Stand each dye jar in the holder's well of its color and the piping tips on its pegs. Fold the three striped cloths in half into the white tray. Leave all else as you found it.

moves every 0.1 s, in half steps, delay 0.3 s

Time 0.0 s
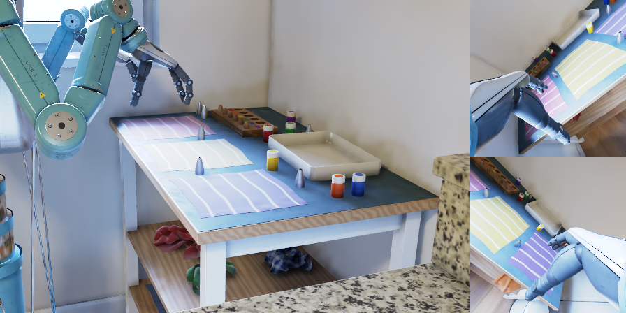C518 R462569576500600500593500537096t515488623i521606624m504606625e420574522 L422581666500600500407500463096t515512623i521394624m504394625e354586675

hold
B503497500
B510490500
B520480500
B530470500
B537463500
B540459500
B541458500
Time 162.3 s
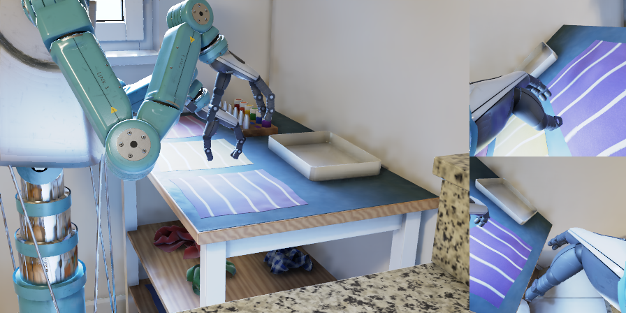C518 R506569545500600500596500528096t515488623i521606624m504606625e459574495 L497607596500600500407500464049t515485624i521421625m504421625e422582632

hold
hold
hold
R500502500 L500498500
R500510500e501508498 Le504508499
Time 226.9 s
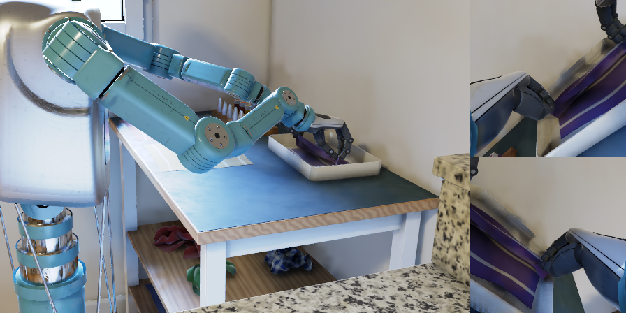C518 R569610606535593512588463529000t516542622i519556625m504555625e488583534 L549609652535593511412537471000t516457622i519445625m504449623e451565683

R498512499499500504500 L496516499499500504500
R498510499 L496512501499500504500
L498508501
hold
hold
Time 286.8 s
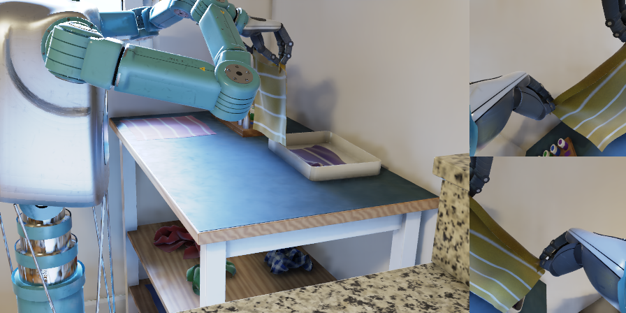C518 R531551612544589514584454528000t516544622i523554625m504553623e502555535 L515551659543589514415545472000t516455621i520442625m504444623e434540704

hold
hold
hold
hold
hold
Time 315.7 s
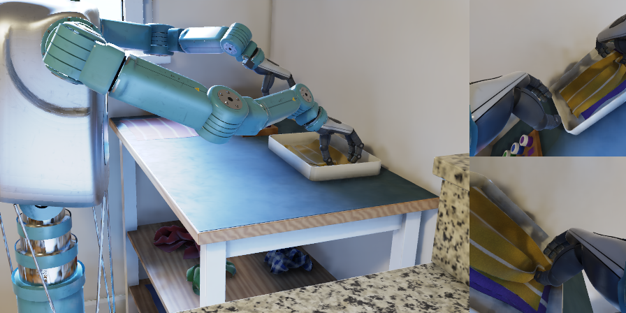C518 R573614610521597507593478530042t515518624i521575625m504576625e496569540 L537588656513599504406514469043t515482624i521425625m504424625e449550690

R487500496
R487500494
R489500495
R489500495
R487500494
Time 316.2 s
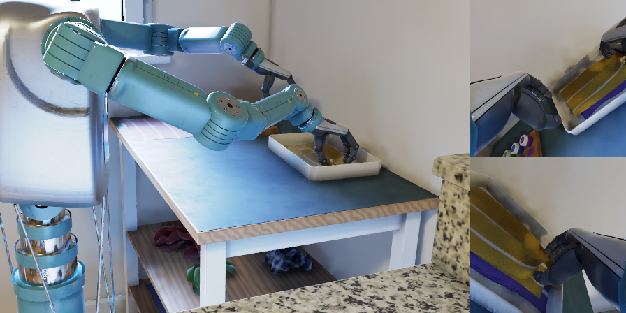C518 R569615608521597507593478530042t515518624i521575625m504576625e495571536 L537588656513599504406514469043t515482624i521425625m504424625e449550690

R487500494
R487498494e502498486
R489494495
R493482496
R496474499
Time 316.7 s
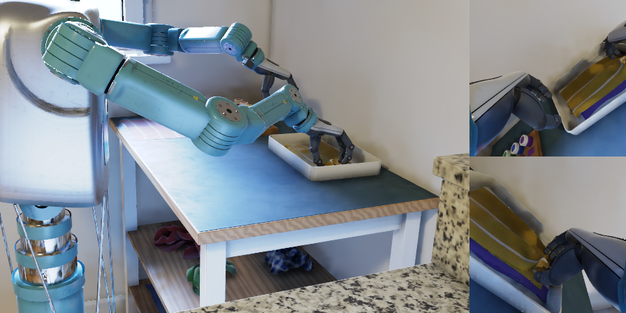C518 R566615607521597507593478530042t515518624i521575625m504576625e495573533 L537588656513599504406514469043t515482624i521425625m504424625e449550690

R498468499
R498466501
R491462501
R485458502
R476454503
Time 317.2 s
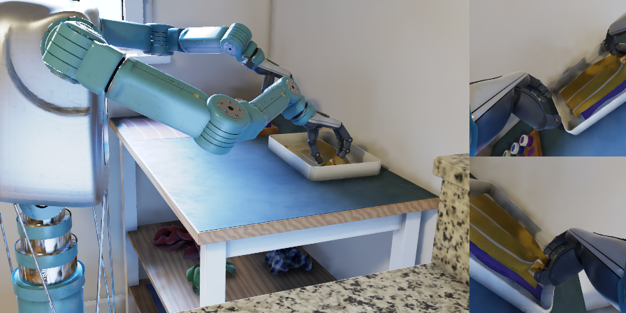C518 R565608606521597507593478530042t515518624i521575625m504576625e496571531 L537588656513599504406514469043t515482624i521425625m504424625e449550690

R469450507
R464452508
R467456507
R471464506e507486498
R478470504
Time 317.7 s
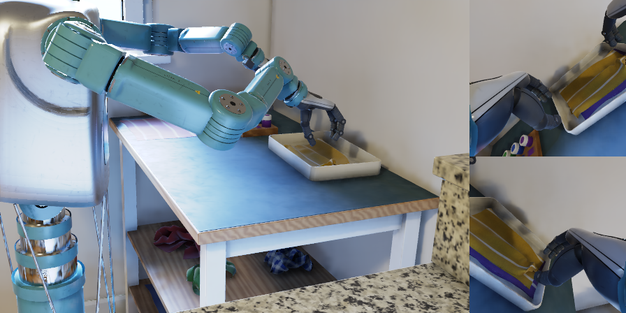C518 R558596607522597507593477530042t515518624i521575625m504576625e498568529 L537588656513599504406514469043t515482624i521425625m504424625e449550690

R487480502
R491488501
hold
hold
hold
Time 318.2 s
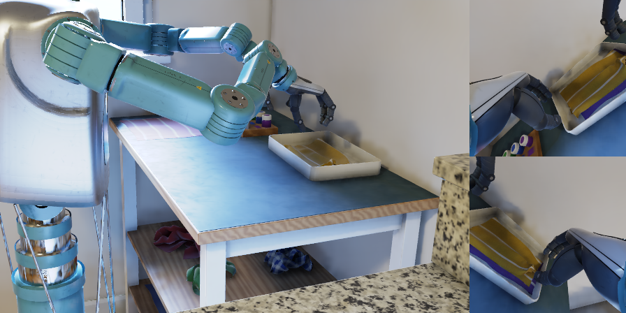C518 R553589608521597507593478530042t515518624i521575625m504576625e499566529 L537588655513599504406514469043t515482624i521425625m504424625e449550690

R504504501499500502500t500499500i500501500m500501500
R506508500t500497500i500503500m500503500
R513516498498500506500
R520526498497500510500
R528534498497500511500t500497500i500503500m500503500
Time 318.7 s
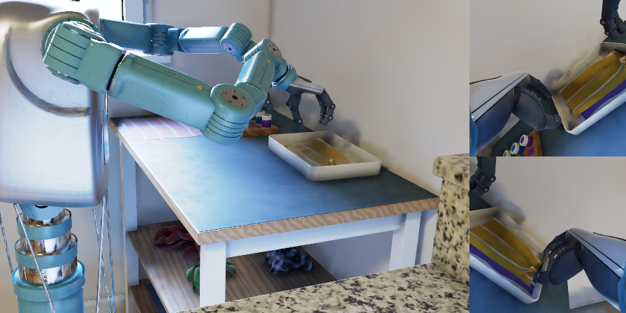C518 R554589608520598507593479530044t515517624i521577625m504577625e499566530 L537588656513599504406514469043t515482624i521425625m504424625e449550690

R530540497496500513500
R535542496495500515500t500495500i500505500m500504500
R535542496495500515500t500498500i500502500m500502500
R531544495496500513500t500496500i500504500m500504500
R524542497497500511500t500498500i500502500m500502500
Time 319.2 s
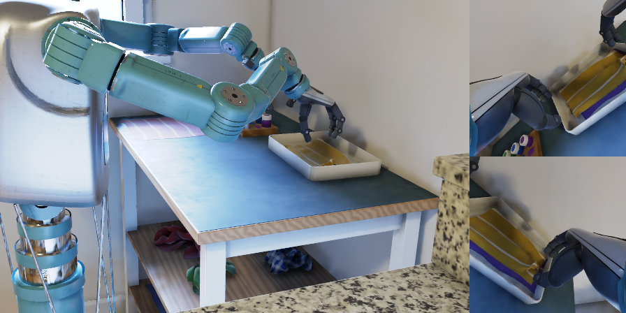C518 R560599607509600503595490531053t515513624i521581625m504581625e499565534 L537588656513599504406514469043t515482624i521425625m504424625e449550690

R515536498498500508500t500497500i500503500m500503500
R509532499
R502528499
R500526500
R500524500
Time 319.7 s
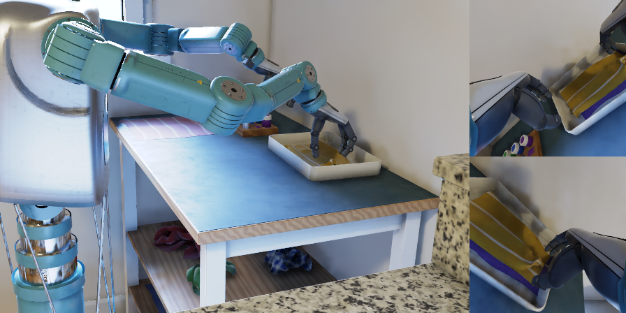C518 R565609607500600500595500531061t515509624i521585625m504585625e498564540 L537588656513599504406514469043t515482624i521425625m504424625e449550690

R500522500
R500518500
R500514500
hold
Rt501502500i500498500m500498500
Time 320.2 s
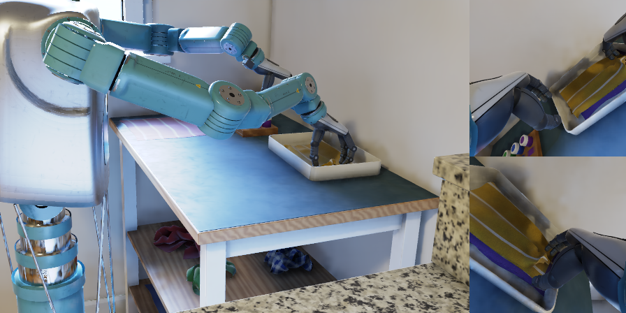C518 R565615607500600500595500531062t515509624i521585625m504585625e497567541 L537588655513599504406514469043t515482624i521425625m504424625e449550690

R498500499t501506500i500497500
R496500499t500503500i500498500
R494500498t500503500i500498500
R494500498t500510500i500493500m500496500
R494500498t500503500i500495500m500495500
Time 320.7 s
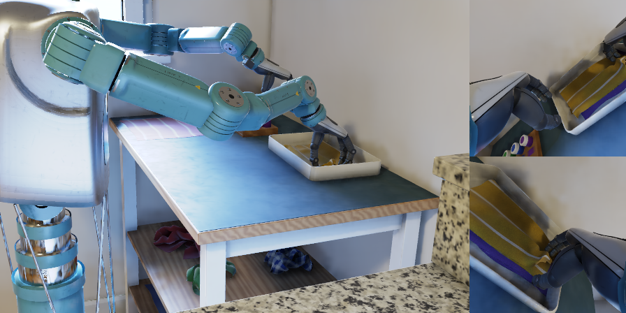C518 R565616606500600500595500531056t515512624i521583625m504584625e496567541 L537588656513599504406514469043t515482624i521425625m504424625e449550690

R494500498t500503500i500495500m500495500
R494500498m500495500
R496500499t500505500i500496500m500499500
R496500499t500501500i500498500m500498500
R494500498t500504500i500495500m500495500
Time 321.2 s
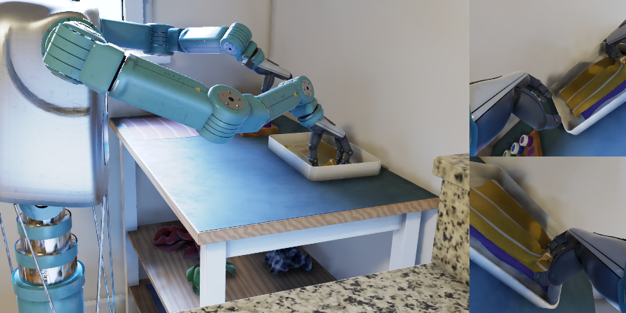C518 R563616606500600500595500531045t515517624i521577625m504578625e496568539 L537588656513599504406514469043t515482624i521425625m504424625e449550690

R494500498t500503500
R495500496t500504500i500495500m500495500
R494500498t500504500m500495500
R494500498t500504499i500497499m500498499e504496493
R494500498t500501500i500498500m500498500
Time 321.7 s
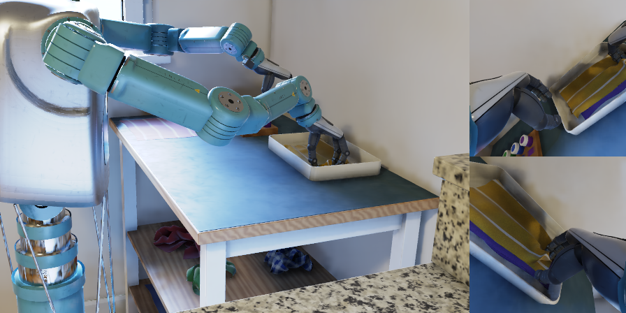C518 R562616605500600500595500531034t515522624i521571625m504572625e496569538 L537588656513599504406514469043t515482624i521425625m504424625e449550690

R496500499t500501500
R496500499t501510498i500493499m500496500
Rt500501500i500498500m500498500
Rt500503500i500498500
Rt500509498i500493498m500496499
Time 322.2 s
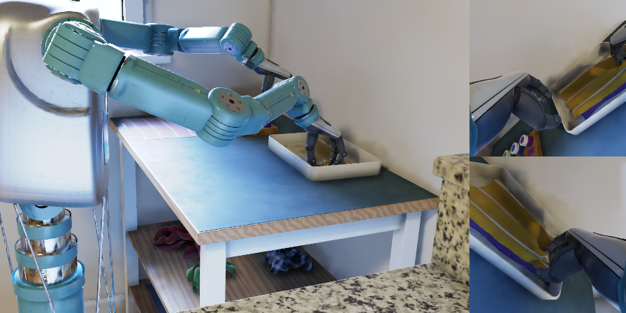C518 R561616605500600500595500531025t516527624i521567625m504568625e497569536 L537588656513599504406514469043t515482624i521425625m504424625e449550690

Rt499500500i500499500m500499500
Rt499496501i500503501
hold
Rt500497501
hold
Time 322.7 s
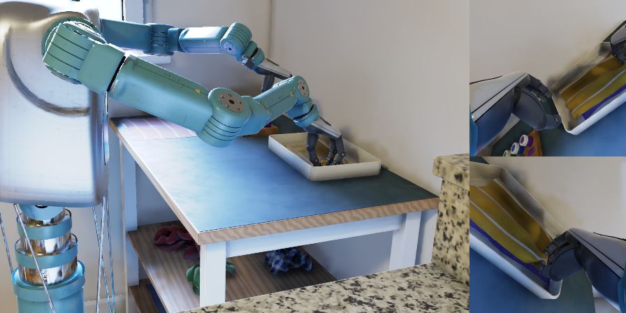C518 R561616605500600500595500531018t515531623i521563625m504565625e497569536 L537588656513599504406514469043t515482624i521425625m504424625e449550690

hold
R500496500t500499500m500501500
R502490501t500498500i500502500m500502500
R504482501
R503476503t500498500i500502500m500502500
R502472507500504500500
R500476513500510500500t501500500i500499500m500500501
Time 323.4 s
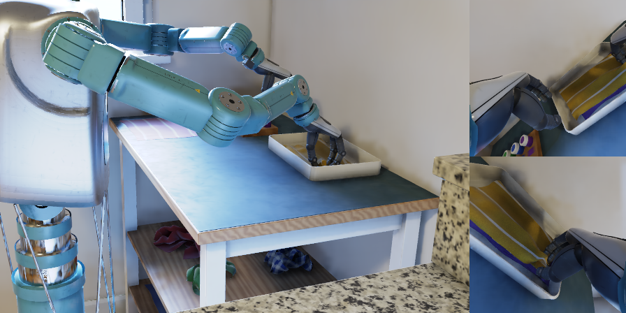C518 R561614605500600500595500531025t515527624i521567626m504567625e497568536 L537588656513599504406514469043t515482624i521425625m504424625e449550690

R500486521499518502500i500499500m500499500
R498496527500524500500t500502500i500498500m500498500
R496504528500526500500t500504499i500497499
R496512526500524500500t500501500i500499500
R499516518498516499500
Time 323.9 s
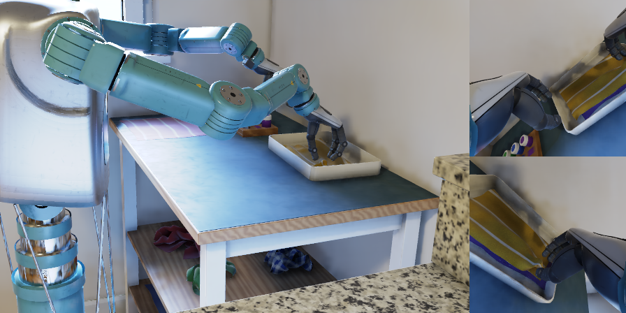C518 R562609608500600500598500522026t515526624i521567626m504568625e497565543 L537588655513599504406514469043t515482624i521425625m504424625e449550690

R500520508498508499500
R499522502
R500522500
R500518500
R500514500
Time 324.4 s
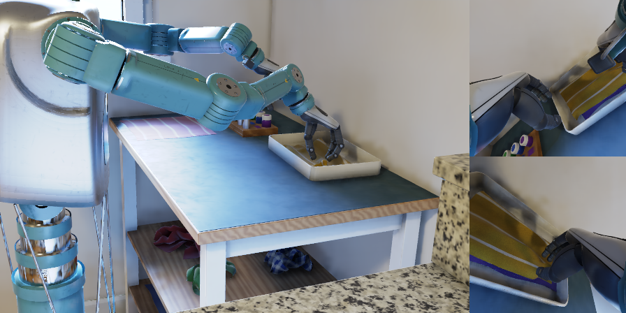C518 R561613613500600500600500507024t515527624i521566626m504566625e494565551 L537588656513599504406514469043t515482624i521425625m504424625e449550690

R500510500
R500508500
hold
Rt500498500i500502500m500502500
hold
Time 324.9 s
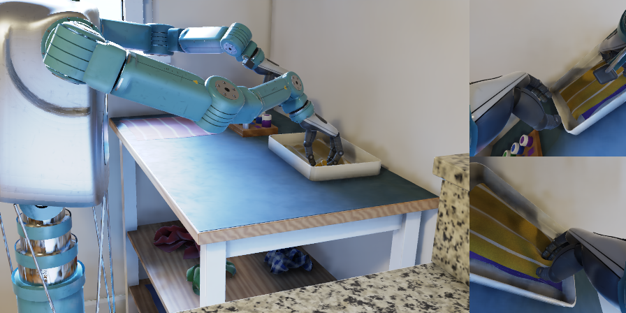C518 R561617613500600500600500507024t515527624i521566626m504566625e494566551 L537588655513599504406514469043t515482624i521425625m504424625e449550690

R504500501t500497500i500503500m500503500
Rt500496500i500503500
R504500501t500496500m500502500
R504500499t500495500i500503500m500503500
R506500500t500495500
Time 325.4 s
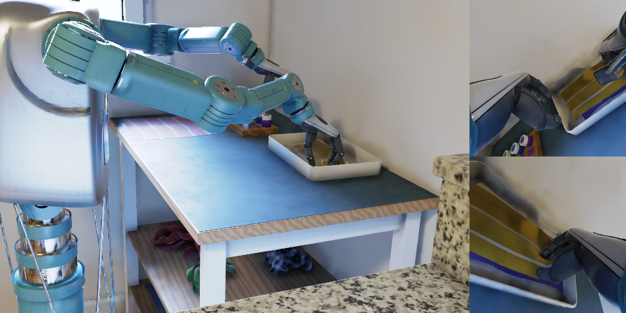C518 R561617613500600500600500507030t515525624i521569626m504569625e494566552 L537588656513599504406514469043t515482624i521425625m504424625e449550690

R506500500t500494500i500503500m500503500
Rt500495500i500503500m500503500
R504500499t500496500i500503500m500504500
Rt500499500i500503500
R504500501t500499500i500503500m500503500
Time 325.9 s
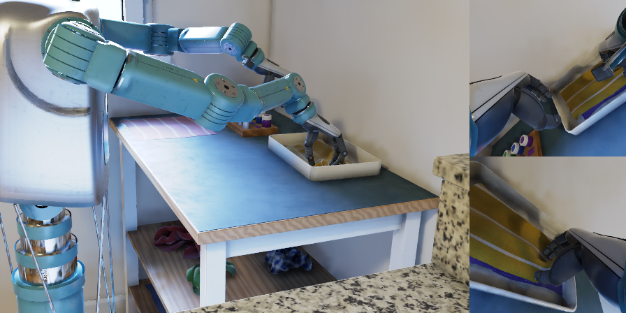C518 R563617613500600500600500507041t515518624i521573626m504573625e494565553 L537588656513599504406514469043t515482624i521425625m504424625e449550690

R506500502i500503500m500503500e502488501
R506500502t500498500i500503500m500503500e504488501
R504500499e504490501
R504500501t500497500i500504500m500503500e499492502
Ri500502500e501490502
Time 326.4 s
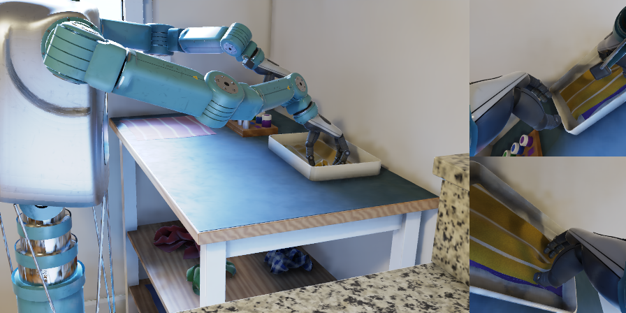C518 R564617613500600500600500507048t515515624i521578626m504578625e494563554 L537588656513599504406514469043t515482624i521425625m504424625e449550690

R504500501t500496500i500504500m501504500
R506500500
Rm500502500
hold
hold
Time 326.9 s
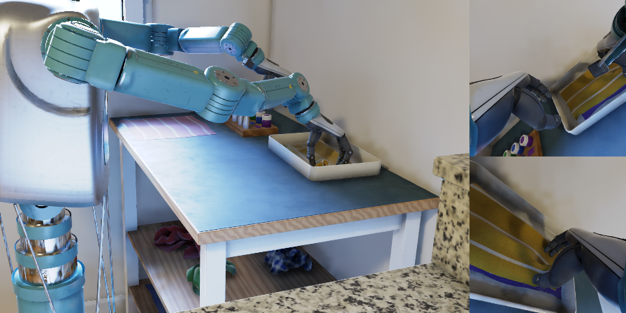C518 R565617613500600500600500507057t515511624i521582626m504583625e494561555 L537588656513599504406514469043t515482624i521425625m504424625e449550690

R500496500
R500490500
R500480500
R501472498t501501500i500499500m500499500
R499468498500498500500
R499468496501496498500t500504500i500498500m500497500e513488477
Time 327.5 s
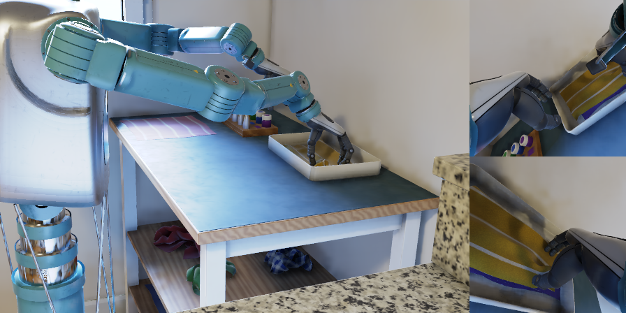C518 R565615613500600500600500507058t515510624i521583626m504583625e495560554 L537588656513599504406514469043t515482624i521425625m504424625e449550690

R499478489501492498500t500504500m500499500
R498490485501488498500t500511499i500494499m500497499
R497498482501486498500t500504500i500496500m500495500
R497500482501486498500t500503500i500497500m500498500
R497500482501486498500t501510499i500493499m500495500
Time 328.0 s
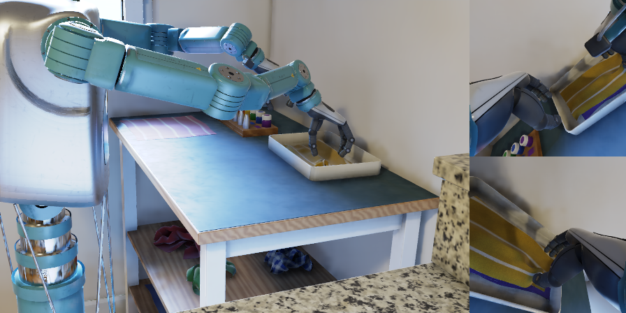C518 R565608611501600500599499513050t515516624i521580625m504581625e498559548 L537588656513599504406514469043t515482624i521425625m504424625e449550690

R496498484501486498500t500503500i500495500
R497500482501486498500t500502500i500495500m500495500
R497502482501486498500t499500501i500497501m500496501
R498510487500490500500i500497500m500496500
R498516493500494500500t500502500i500497500m500499500
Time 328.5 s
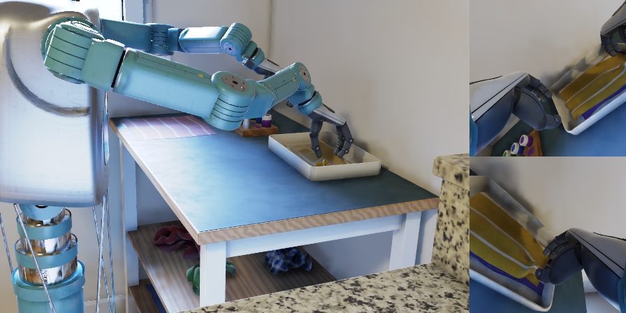C518 R564608607504600501597496525035t516523624i521572625m504574625e499561538 L537588656513599504406514469043t515482624i521425625m504424625e449550690

R499522498500496500500t501511498i500492498m500496499
R501524498t500503500i500498500m500499500
R501524498t500498500i500502500m500499500
R500522500i500504501
R499516502
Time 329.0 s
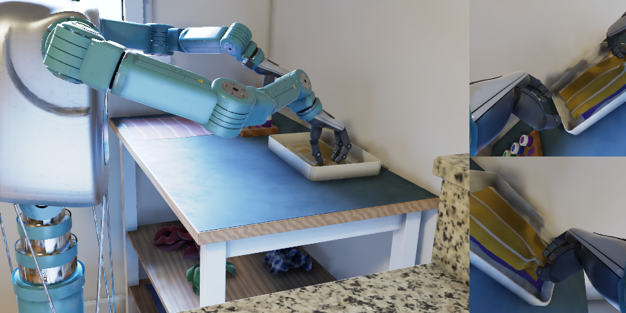C518 R564612605504600501595496531023t516530623i521565624m504569625e499564535 L537588656513599504406514469043t515482624i521425625m504424625e449550690

R500512500
R500510500
R500508500
hold
R500502500t500498500i500502500m500502500
